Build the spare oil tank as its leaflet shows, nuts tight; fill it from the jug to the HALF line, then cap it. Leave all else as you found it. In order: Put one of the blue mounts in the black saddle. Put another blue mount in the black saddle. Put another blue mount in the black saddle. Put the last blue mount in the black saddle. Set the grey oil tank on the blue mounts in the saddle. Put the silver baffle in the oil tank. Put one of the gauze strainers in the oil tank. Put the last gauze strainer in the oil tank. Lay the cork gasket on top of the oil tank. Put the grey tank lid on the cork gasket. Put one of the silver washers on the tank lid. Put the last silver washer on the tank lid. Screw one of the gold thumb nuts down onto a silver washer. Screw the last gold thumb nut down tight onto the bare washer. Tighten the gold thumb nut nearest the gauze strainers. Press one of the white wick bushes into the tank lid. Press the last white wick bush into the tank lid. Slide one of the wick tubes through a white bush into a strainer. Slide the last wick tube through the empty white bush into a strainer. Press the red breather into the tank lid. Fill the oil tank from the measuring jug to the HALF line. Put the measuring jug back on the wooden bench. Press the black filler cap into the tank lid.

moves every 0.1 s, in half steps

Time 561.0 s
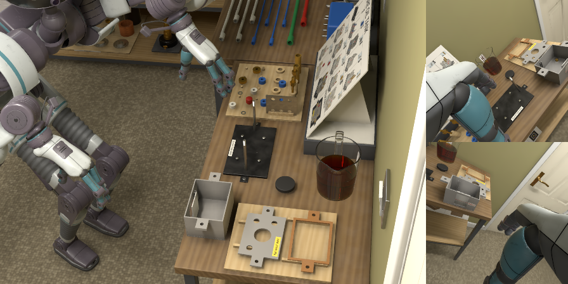C543 R394801529500600500585500447119t521486652i530630654m506630655e271799519 L471785611501600500416501554119t522514652i530370654m506370654e489758729

hold
R500494500e497492501 L500494500e501514494
R499480502e495476501 L497480501e509532480
R499464502e495460501 L497464501e508536470
R500450500e502458501 L500450500e506530466
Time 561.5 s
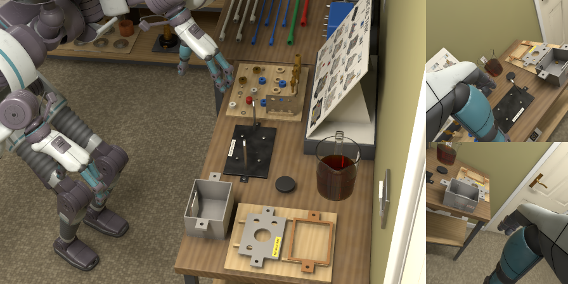C543 R394796529500600500585500447119t521486652i530630654m506630655e271794519 L471779611501600499416501554119t522514652i530370654m506370654e490763726

R498442499e507460500 L500442500e502520464
R500444500e504458500 L500446500e499506469
R500450500e502458501 L498452499501500498500e496500475
R500454500e502458501 L498454499e496498475
R501454498e499458502 L501456498e495500474
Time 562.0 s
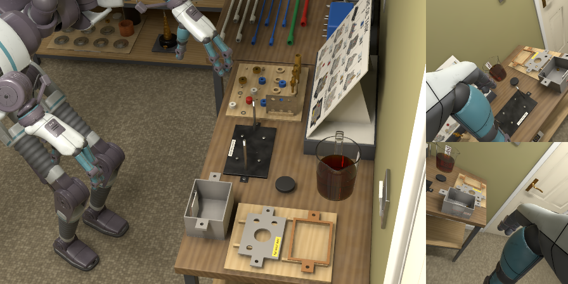C543 R393782529500600500585500447119t521486652i530630654m506630655e273784519 L471765611501600499416501554119t522514652i530370654m506370654e490765719

R501460498e496456502 L501464498e494504475
R503474499e491458504 L503476499502500501500e494514475
Le495528474
hold
hold
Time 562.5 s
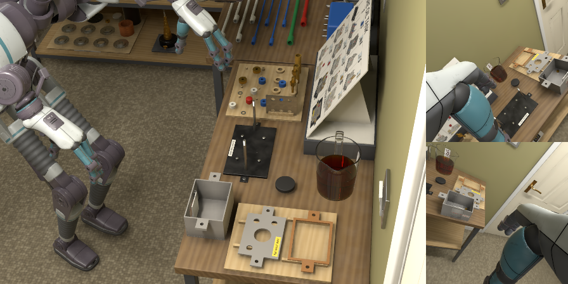C543 R394778529500600500585501447119t521486652i530630654m506630655e272776519 L471762611500600500416500554119t522514652i530370654m506370654e488769713

hold
L498498499500500500500
hold
L500500500 B503496506
R500500500 B509490516
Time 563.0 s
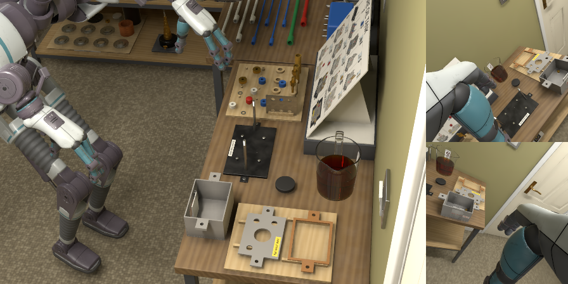C543 R395778529500600500585500447119t521486652i530630654m506630655e272776519 L472761612501600500415501553119t522514652i530370654m506370654e488769713

B517483528
B524477538
B529472547
B533468554
B535466557
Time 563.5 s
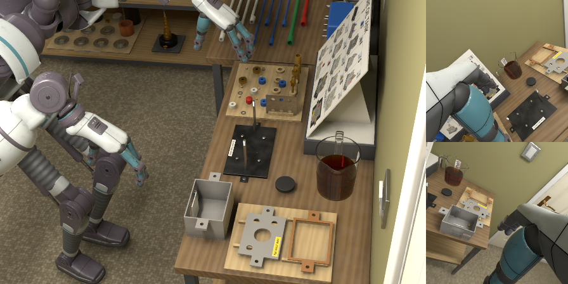C543 R424778524500600500592500461119t521486652i530630654m506630655e301776497 L487762617501600500408501539119t522514652i530370654m506370654e487769719

B535466558
B534467555
B531470551
B527474544
B521480535
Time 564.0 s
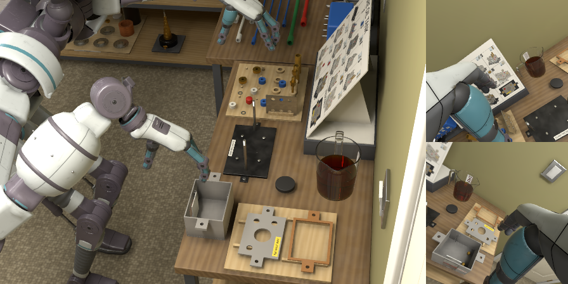C543 R458779523499600500598501479119t521486652i530630654m506630655e344776474 L504762626500600500402500522119t522514652i530370654m506370654e484769728

B514486524
B507493512
hold
hold
hold
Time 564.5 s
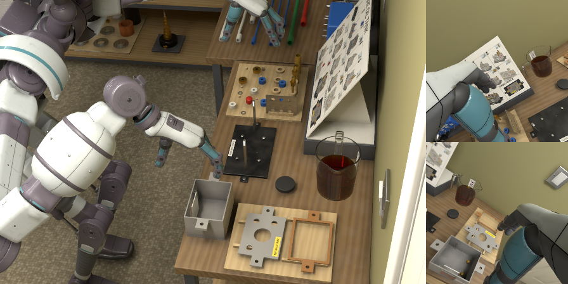C543 R464778524500600500598500482119t521486652i530630654m506630655e354776469 L505761628501600500402501519119t522514652i530370654m506370654e484769729

hold
hold
hold
hold
hold
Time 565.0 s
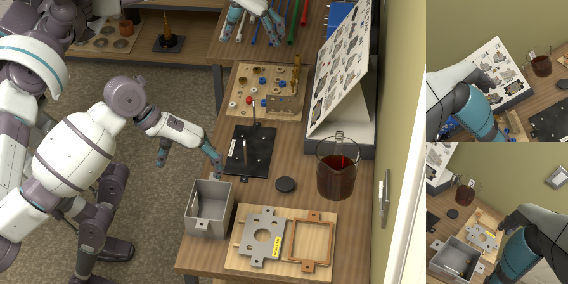C543 R464778524500600500598500482119t521486652i530630654m506630655e354776469 L506762628501600500402501519119t522514652i530370654m506370654e484769729

E504504
E524522
E554549
E581574
E592584
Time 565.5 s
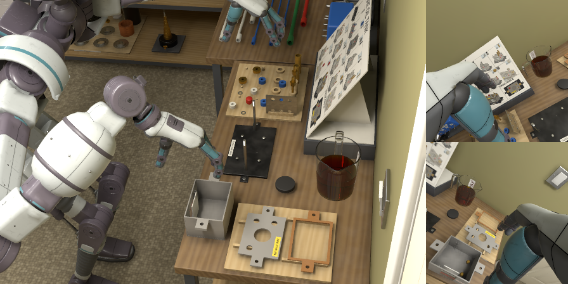C543 R464778524500600500598500482119t521486652i530630654m506630655e354776469 L506762628501600500402501519119t522514652i530370654m506370654e484769729

E578571
hold
hold
hold
hold
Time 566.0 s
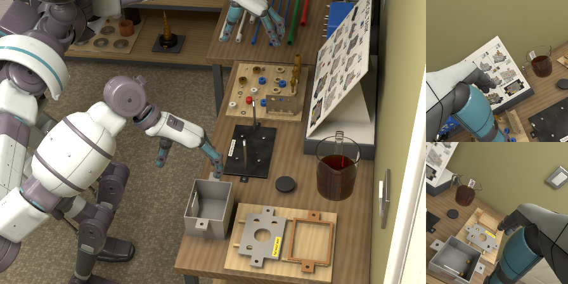C543 R464778524500600500598500482119t521486652i530630654m506630655e354776469 L506762628501600500402501519119t522514652i530370654m506370654e484769729

hold
hold
hold
hold
Li501500500
Li502500500m501500500
Li503500500m502500500
Lm503500500
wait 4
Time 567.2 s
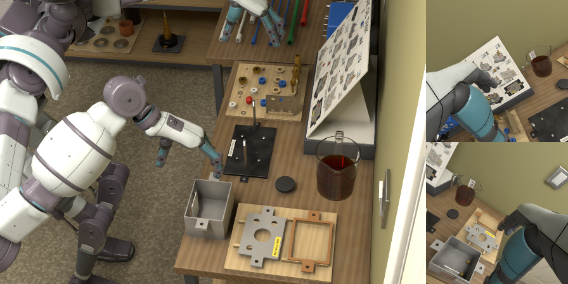C543 R464778524500600500598500482119t521486652i530630654m506630655e354776469 L506762628501600500402501519119t522514652i533371654m509370654e484769729

L505532532500498500500t500498501i501505501m500503500e479486560
L510564563500496500500t500494501i501509501m500506500e456478615
L512582588t500491501i500511500m500509500e438472639
L510582588498496500500t500489501i500510500m500510500e437498621
L511582586498496500500t500489501i500510500m500511500e437526603
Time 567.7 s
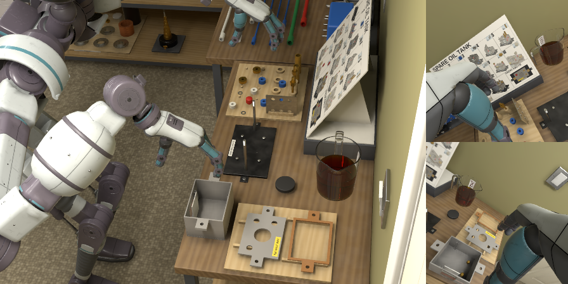C543 R464778524500600500598500482119t521486652i530630654m506630655e354776469 L508778645501600500401501516100t522504653i534385655m509381654e473765753

L512586579498496502500i500510500m500511500e438542590
L512582579500496500500i500510500m500511500
L510582582500494500500t500499498i500510500m500510500
L509580584t500495499i500511500m500510500
L511582584500496500500t500492499i500511500m500511500
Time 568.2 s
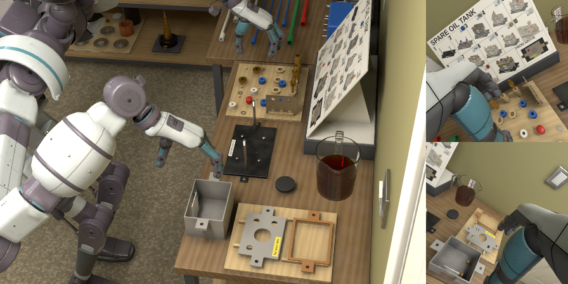C543 R464778524500600501598500482119t521486652i530630654m506630655e354776469 L510797663500600500401500513077t522495653i534400655m509397654e457775774

L510582582500496500500t499490500i500511500m500511500e424514571
L511578573500494500500t499490500i500511500m500511500
L507552550t500489500i500510500m500511500
L503522522t500489500i500505500m500510500e479512515
L501504504500500500500t500489500i500503500m500505500e495508503
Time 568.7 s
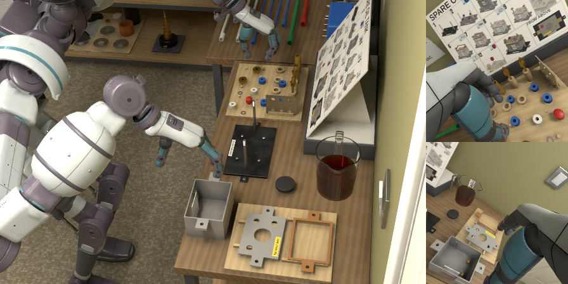C543 R464778524500600500598500482119t521486652i530630654m506630655e354776469 L512812678500600500401500510042t521478653i534416655m509416655e443778786

Lt500489500m500503500e498508500
Lt500500499
Lt501492499i499506499m500506499
Lt500499500i500501500m500501500
Lt500496500
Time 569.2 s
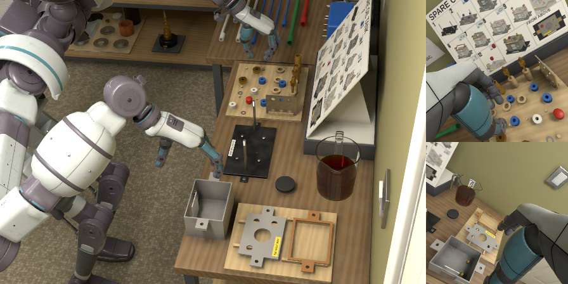C543 R464778524500600500598500482119t521486652i530630654m506630655e354776469 L512812678500600500401500510029t522469653i533420654m509419654e443779786

Li500499500m500499500
Lt501487497i499506498m500506498
Lt500500501i500499500m500499500
Lt500501500i500498500m500499500
Lt499504501i501496501m500496501
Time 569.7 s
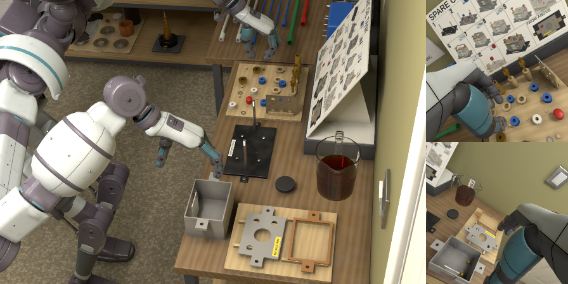C543 R464778524500600500598500482119t521486652i530630654m506630655e354776469 L512812678500600500401500510027t522466653i533419654m509419654e443779786

hold
Lt500500501
L498510498
L495528495
L492546494
L495554497
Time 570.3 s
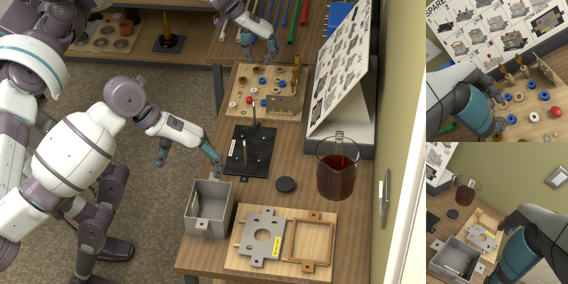C543 R464778524500600500598500482119t521486652i530630654m506630655e354776469 L511817678500600500401500510028t521466653i534418654m509418654e442781786

L498556500
L500556500
L500556500e493514504
L500556500e493512504
L500546500
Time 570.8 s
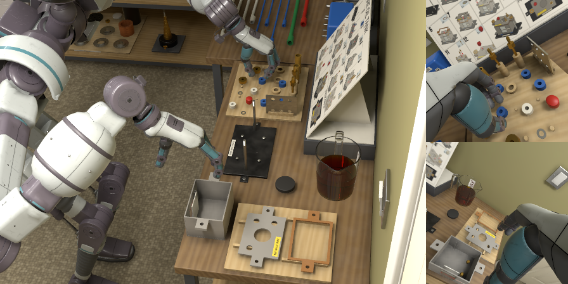C543 R464778524500600500598500482119t521486652i530630654m506630655e354776469 L511832678500600500401500510028t521466653i534418654m509418654e441785786

L500528500
L500512500
hold
hold
Lt500497500i500501500m500501500
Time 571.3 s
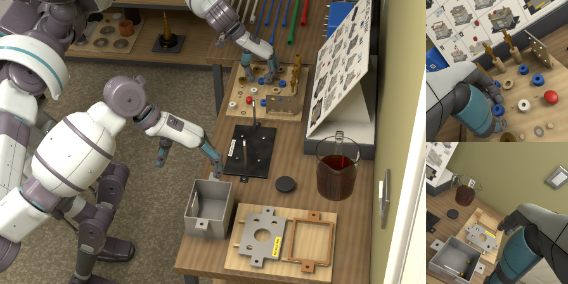C543 R464778524500600500598500482119t521486652i530630654m506630655e354776469 L511835677500600500401500510028t521466653i534418654m509418654e440787786

Lt500494500i500504500m500504500
hold
Lt500495500i500505500m500505500
Lt500495500i500505500m500504500
Lt500495500i500505500m500505500
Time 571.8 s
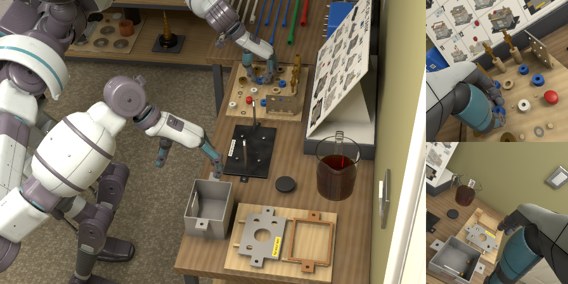C543 R464778524500600500598500482119t521486652i530630654m506630655e354776469 L511835677500600500401500510015t522459654i534424655m509423654e440787786

Lt500500499i500502500m500499500
Lt500494498i499502499m500502499
Lt501487496i499504498m500505497
Lt501485496i499506498m500507497
L500496500t501490497i499504499m500505498
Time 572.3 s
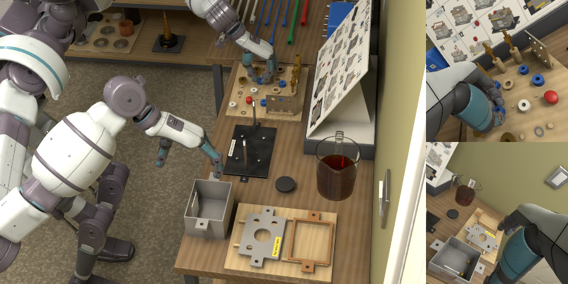C543 R464778524500600500598500482119t521486652i530630654m506630655e354776469 L511835677500600500401500510011t522456653i534426654m509424654e440787786

L500474500t500496499i499502500m500503499
L500454500t500498499
L500460500t500499500
L500478500i500501499m500501500
Lt499503502i501501501m500500502
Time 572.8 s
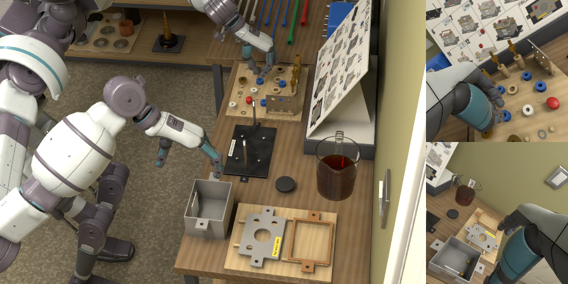C543 R464778524500600500598500482119t521486652i530630654m506630655e354776469 L511828677500600500401500510003t522451652i533428654m509428653e441785786

Lt499501502i501502501m500502502
Lt499499501i501503501m500503501
Lt500495500i500506500m500506500
Li500506500m500506500
Lt500499499i499502499m500501499
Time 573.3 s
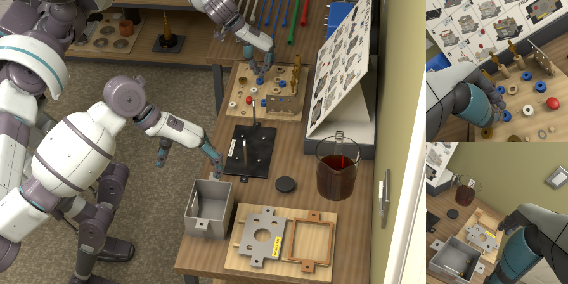C543 R464778524500600500598500482119t521486652i530630654m506630655e354776469 L511828677500600500401500510000t522449653i534434655m509434655e441784786

Lt501492498i499505498m500504498
Lt501486495i498508497m499507497
L498500500500506500500i499507498m499506498
L496500499500524500500t501499498i500498499m500497499
L494498499498538500500t500513500i502484502m500487500
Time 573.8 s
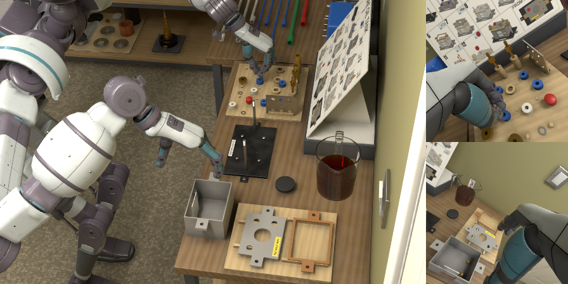C543 R464778524500600500598500482119t521486652i530630654m506630655e354776469 L511828677500600501402500521000t522447652i534434654m509433653e440784787

L494498499498544500500t500519501i501488500m500486500
L494498499498540500500t500518502i500487500m500487501
L496498499498526498500
L498498498498512498500
L500500500498504500500t500501500
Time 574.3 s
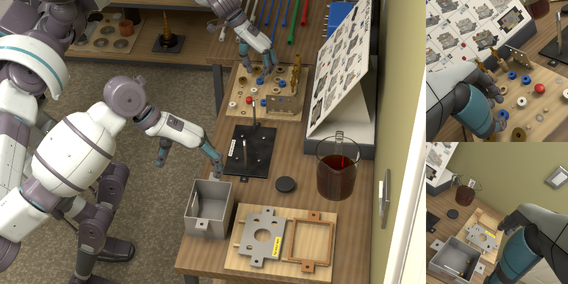C543 R464778524500600500598500482119t521486652i530630654m506630655e354776469 L509828677500600500410500543028t522466653i534418654m509418654e435782791

hold
hold
hold
L504514501500510500500
L507530503500518500500
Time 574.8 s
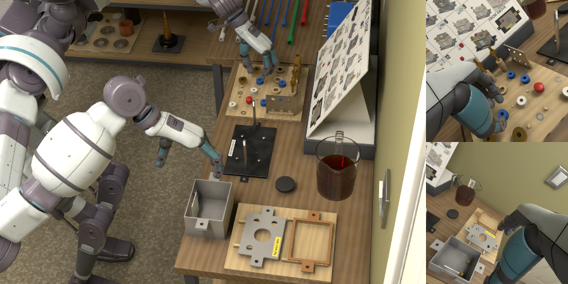C543 R464778524500600500598500482119t521486652i530630654m506630655e354776469 L510829677500600500412500548028t522466653i534418654m509418654e434782792

L507540503500514500500
L502538502500506500500
L500526500
L500514500
L500506500
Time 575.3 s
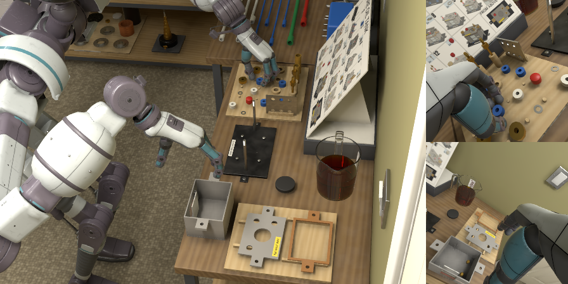C543 R464778524500600500598500482119t521486652i530630654m506630655e354776469 L511836678500600500414500551028t522466653i534418654m509418654e433784792

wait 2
Lt500498500i500501500m500501500
Lt500495500i500505500m500504500
hold
Lt500495500i500505500m500504500
Lt500496500i500505500m500504500
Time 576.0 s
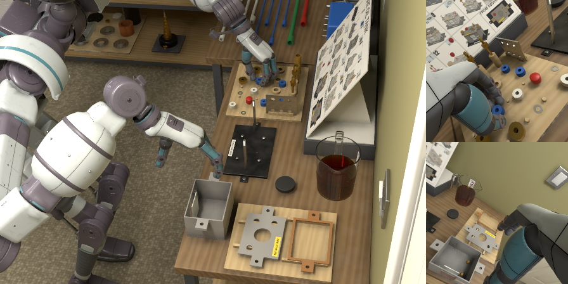C543 R464778524500600500598500482119t521486652i530630654m506630655e354776469 L511836678500600500414500551020t522462653i534422655m509421654e433784792

Lt500496500i499505500m500504500
Lt500498499i499501499m500501499
Lt500491497i499503498m500502498
Lt501485495i499506497m500505497
Lt501484495i499507498m500507498
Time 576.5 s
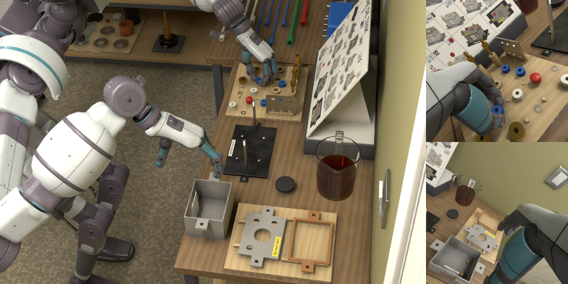C543 R464778524500600500598500482119t521486652i530630654m506630655e354776469 L511836678500600500414500551015t522459653i534425654m509423654e433784792

L500496500i499507498
L500474500t501486496e502484502
L500452500m499507497
L500458500
L500480500
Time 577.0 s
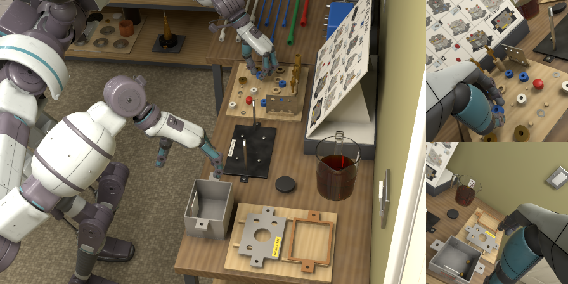C543 R464778524500600500598500482119t521486652i530630654m506630655e354776469 L511830678500600500414500551013t522458652i534426654m508423654e434781792

L500494500
hold
hold
hold
L500454500
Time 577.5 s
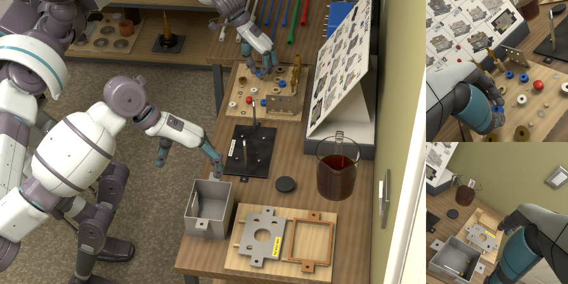C543 R464778524500600500598500482119t521486652i530630654m506630655e354776469 L511829678500600500414500551012t522457652i534426654m508423654e434781792

L500408498
L500384484
L498396464500504500500e543478474
L497426433500510502500
L495456405500518502500
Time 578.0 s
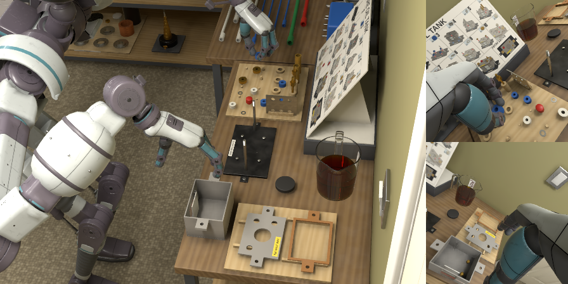C543 R464778524500600500598500482119t521486652i530630654m506630655e354776469 L510805668500600500417500555012t522457652i534427654m508423654e442776787

L495484386500520502500t500488496m500508497
L496492384502520500500e583512422
L494498384500520500500
L492496385500520498500
L492498385500518498500
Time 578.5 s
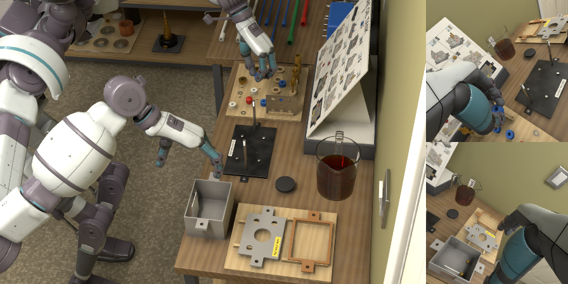C543 R464778524500600500598500482119t521486652i530630654m506630655e354776469 L509803639500600501428500569012t523457652i534427653m508423654e463780766

L492498385500518500500t498493498i499501500m500507497
L492498385498518500500e558504405
L492496385498520498500e552500406
L492496385500520498500i500502499e548500405
L492498385500520500500t499490497i500503499e544502398
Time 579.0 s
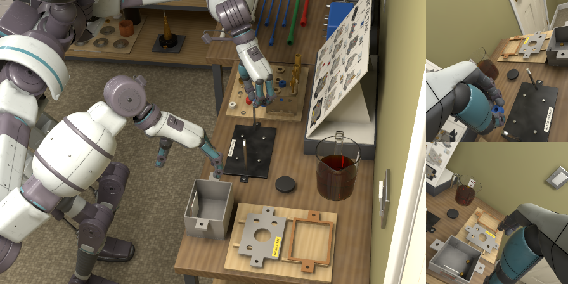C543 R464778524500600500598500482119t521486652i530630654m506630655e354776469 L507802609500600501441499580013t522458653i534427654m508423654e478781741

L494502384498520500500t499488497i499504499m500508497e537504401
L493516391498518498500t499488496m500509496
L494540413498514498500
L495566442498508498500
L498586472
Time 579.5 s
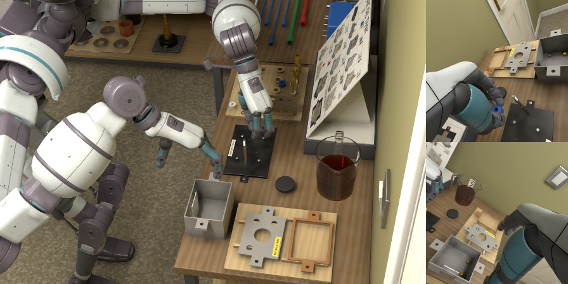C543 R464778524500600500598500482119t521486652i530630654m506630655e354776469 L506812587500600501451499587013t522458652i534426654m508423654e484786719

L501594494e487550505
L500596502e485546514
L500590502
L500562502
L500534502
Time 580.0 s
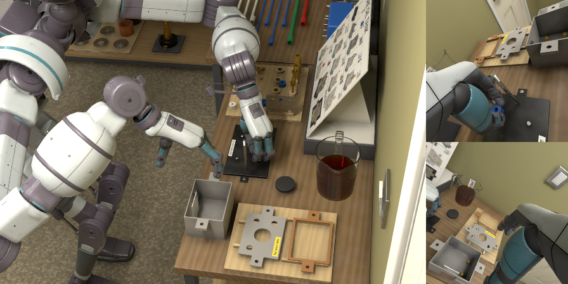C543 R464778524500600500598500482119t521486652i530630654m506630655e354776469 L506832586500600500451500587013t522458652i534426654m508423654e481797721

L500510500
L498506500
hold
hold
hold
L504502499500502500500
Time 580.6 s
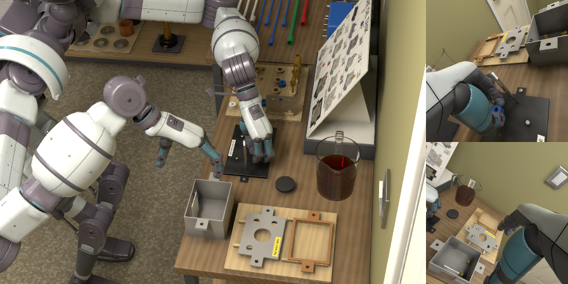C543 R464778524500600500598500482119t521486652i530630654m506630655e354776469 L506833587500600500451500587013t522458652i534426654m508423654e481798721

L506504501
L506506501
L504506501
L502508500
L500510500
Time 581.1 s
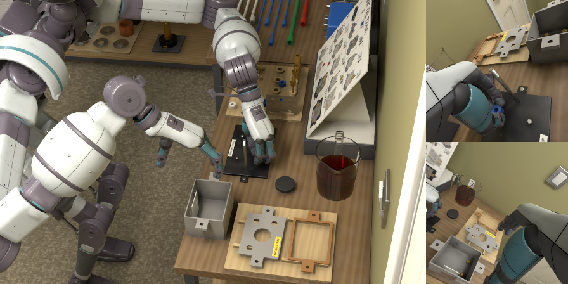C543 R464778524500600500598500482119t521486652i530630654m506630655e354776469 L507834587500600500452500588013t522458652i534426654m508423654e480799721

L500512500
L500514502
L500516500
L500510500
hold
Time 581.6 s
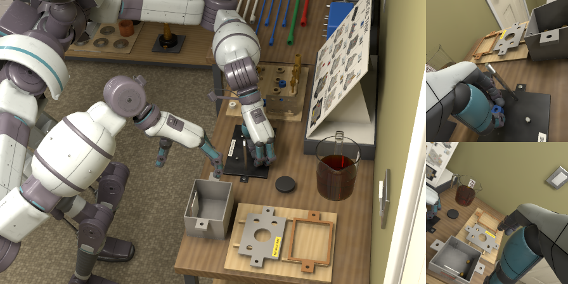C543 R464778524500600500598500482119t521486652i530630654m506630655e354776469 L507837587500600500452500587013t522458652i534427654m508424654e480800721

L500504500
hold
hold
Lt499494498i500502499m500504498
Lt499500500i500501500m500501500
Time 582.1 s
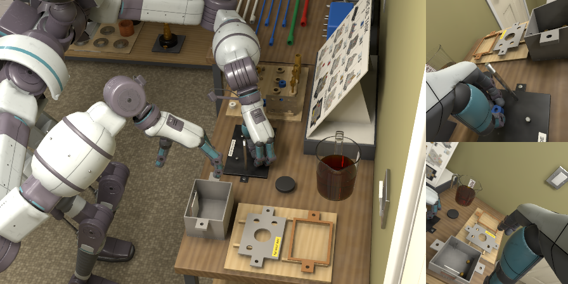C543 R464778524500600500598500482119t521486652i530630654m506630655e354776469 L507837587500600500452500587013t522459653i534427654m508424653e480800721

L500504498502500502500t500501500i500499500m500499500
hold
L500504500t500500499i500498500m500499500
Lt500501500i500498500m500499500
Lt500504500i500495500m500495500
Lt500504500i500494500m500495500
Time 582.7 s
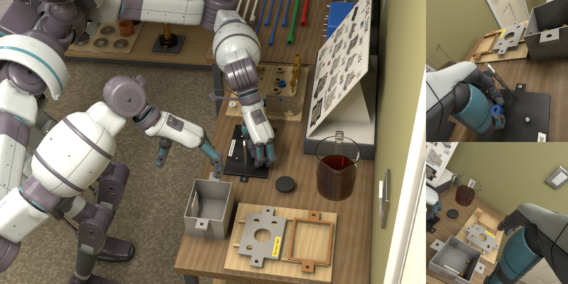C543 R464778524500600500598500482119t521486652i530630654m506630655e354776469 L507837587500600501452499587019t522461652i534424654m508420654e480800721

Lt500504500i500495500m500497500
Lt500503500i500496501m500501500
L500478500m500501500
L500436500m500501500e512464497
L502398498e519444494
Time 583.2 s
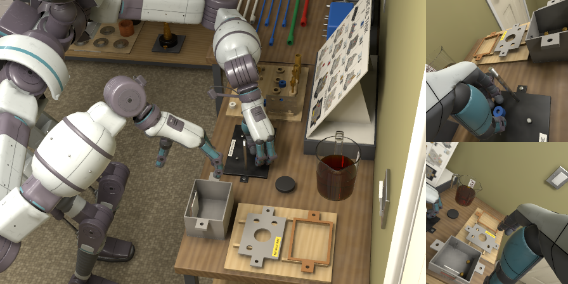C543 R464778524500600500598500482119t521486652i530630654m506630655e354776469 L507835587500600501452499587026t521465652i534418654m508419654e481797721

L500386498t500500501e520438489
L499390504t500501501m501499501e517442492
L503392514500500500500e513442501
L504410528500490500500
L506440544500472500500
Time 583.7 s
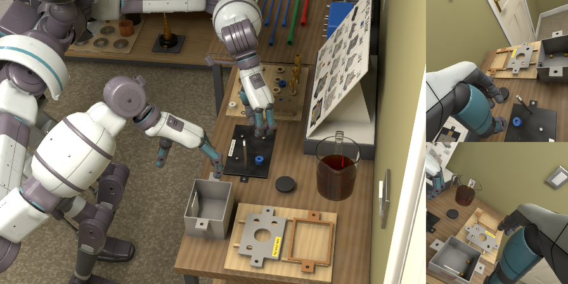C543 R464778524500600500598500482119t521486652i530630654m506630655e354776469 L507805589500600500449500586028t521466653i534418655m509418655e485783721

L505468558500458500500
L507488568500450500500
L509498576502448500500
L510504580502448500500e486490546
L508504580502448500500e486488544
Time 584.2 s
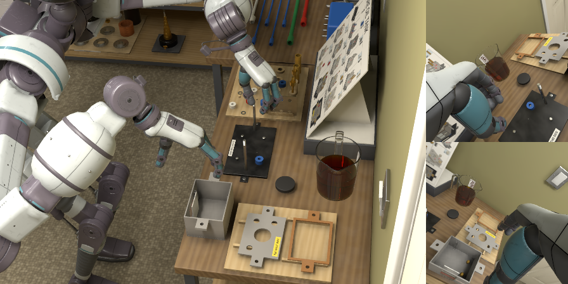C543 R464778524500600500598500482119t521486652i530630654m506630655e354776469 L509801607500600500419500558028t521466653i534418655m509418655e482780732

L509504582502448500500e485492542
L508504582502448500500e486492536
L509506582502448502500
L510506582502448502500
L510508582504448501500
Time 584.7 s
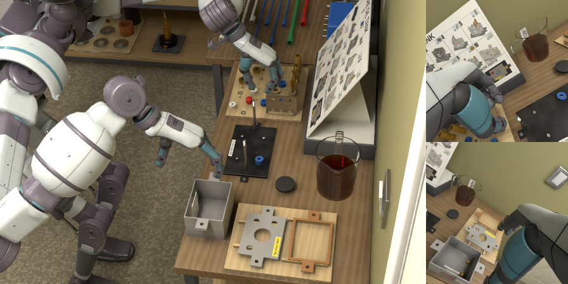C543 R464778524500600500598500482119t521486652i530630654m506630655e354776469 L511802626500600499402500520028t521466653i534418655m509418655e477779743

L510508578504448499500e490482527
L507510574504448499500e491456531
L505520569504452499500e491444531
L505536558502460502500e489448531
L506556544502472502500e489472525
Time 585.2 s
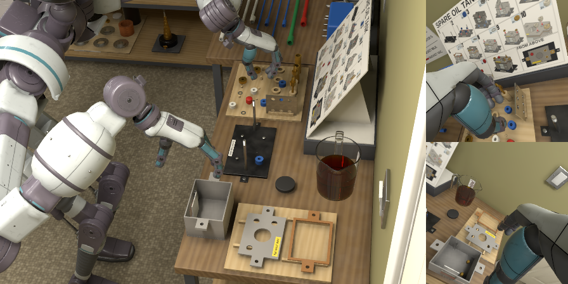C543 R464778524500600500598500482119t521486652i530630654m506630655e354776469 L513807646500600500404500473028t521466653i534418655m509418655e474770751

L504574528e488504521
L501588514e490530510
L501592506e492538508
L500572502
L500540500
